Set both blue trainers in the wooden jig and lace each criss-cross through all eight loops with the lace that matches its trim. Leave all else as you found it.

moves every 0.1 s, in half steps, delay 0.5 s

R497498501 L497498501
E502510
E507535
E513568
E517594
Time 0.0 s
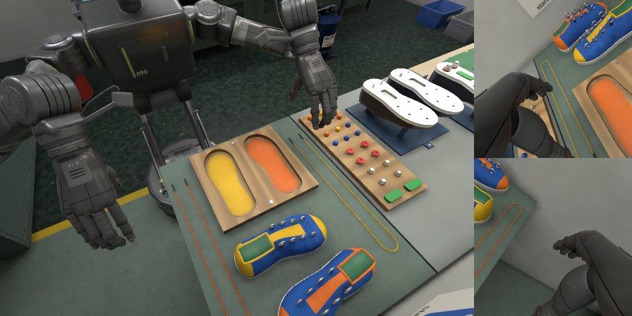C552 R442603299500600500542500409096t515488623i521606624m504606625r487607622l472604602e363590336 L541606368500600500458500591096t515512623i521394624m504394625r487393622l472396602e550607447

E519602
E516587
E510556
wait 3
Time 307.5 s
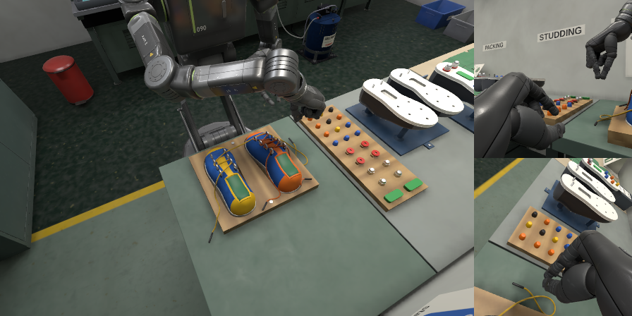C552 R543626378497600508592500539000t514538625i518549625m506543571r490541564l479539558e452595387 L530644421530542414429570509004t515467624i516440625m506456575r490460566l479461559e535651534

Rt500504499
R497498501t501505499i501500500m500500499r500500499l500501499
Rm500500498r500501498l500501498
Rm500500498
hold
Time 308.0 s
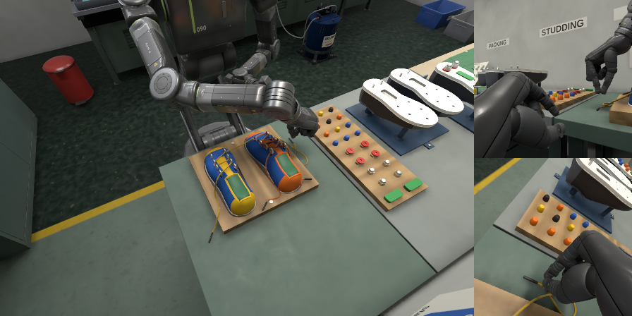C552 R543641379497600508592500539000t514538624i518549625m506543571r490541564l479539558e452602389 L530649421532543415429570509004t515467624i516440625m506456575r490460566l479461559e534651534

Rm500500499
Ri499501499
Rt500504498
Rr499500499
hold
R500498500500502500500l500500499
R500498500500506500500
R499504502500510500500
R497516501503516499500
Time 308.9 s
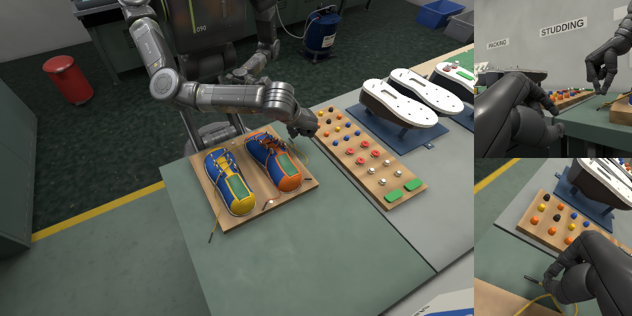C552 R543641379497600508592500539000t514538624i518549625m506543569r490541561l479540556e452602389 L530649421532543415429570509004t515467624i516440625m506456575r490460566l479461559e534651534

R497528501503518499500i500502500
R499534502500514500500i501502500
R499532502i501502500e493510501
R500522500i500502500
R498510499i500502500
R499502502i500502500
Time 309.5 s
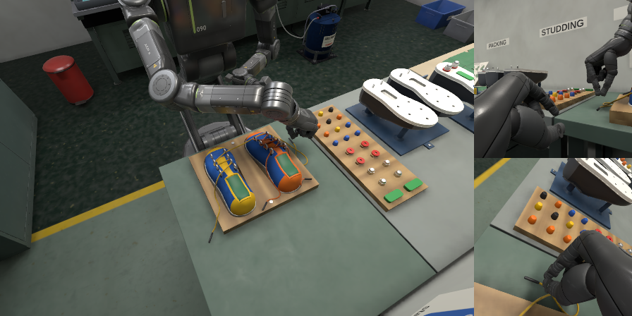C552 R543643379498600509595500531000t514538624i518549625m506543569r490541561l478540555e449605389 L530649421532543415429570509004t515467624i516440625m506456575r490460566l479461559e534651534

Ri500502500
Ri500502500
Rt500504499i500502500
Ri500502500
Ri500502500
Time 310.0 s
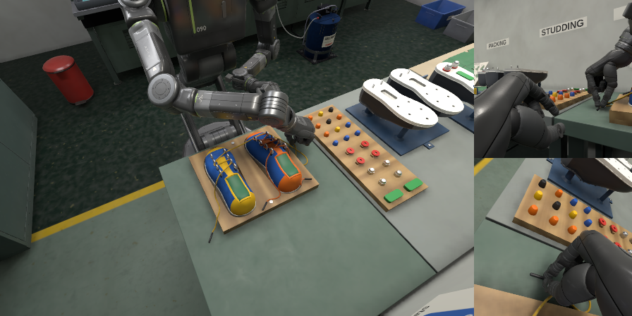C552 R543649379498600509596500527000t515538623i518549625m506543569r490541561l478540555e448607389 L530649421532543415429570509004t515467624i516440625m506456575r490460566l479461559e534651534

Ri500502500
R498500499i500502500
Ri500502500
Rt500506498i500498498
R499500502500502500500t500508498i500496498m500501498r500500499l500500499
Rt501508498i500496498r500501498
R496502503500506500500t501509498i500496498m500500498l501501498
